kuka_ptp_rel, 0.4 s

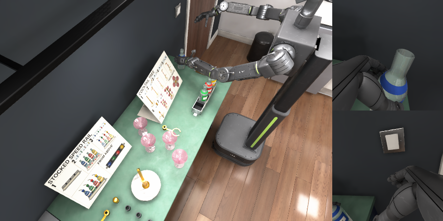R joints 48 47 -45 70 95 -39 23, 664 -267 271, 13 76 -64, 98 -17 0, 81, tips 13 -11 103, 18 88 105, 3 90 105, -10 90 102, -23 85 87. L joints 42 -1 -38 38 24 -13 67, 697 -17 110, 32 -75 -58, -92 -39 1, 63, tips 13 -4 104, 17 -79 105, 3 -80 105, -10 -82 103, -22 -74 92. Torso joints 881. Base. Camera 185 1083 1205, 29 -46 -84, -87 -49 -3

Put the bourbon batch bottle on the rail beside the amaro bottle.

R: PTP_REL {A1 0.02, A2 -0.06, A3 0.02, A4 -0.12, A5 0.05, A6 -0.03, A7 -0.10}
L: PTP_REL {A1 0.37, A2 -0.37, A3 -0.24, A4 -1.03, A5 0.49, A6 0.53, A7 -0.32}
L: GRIP(53.6)
L: SET_thumb({thumb_x 0.1, thumb_y 0.7, thumb_z 0.0})
L: SET_index({index_x -0.1, index_y 6.8, index_z 0.1})
L: SET_middle({middle_x 0.1, middle_y 7.8, middle_z -0.2})
L: SET_ring({ring_x 0.1, ring_y 7.3, ring_z -0.1})
L: SET_little({little_x -0.7, little_y 3.1, little_z -0.1})
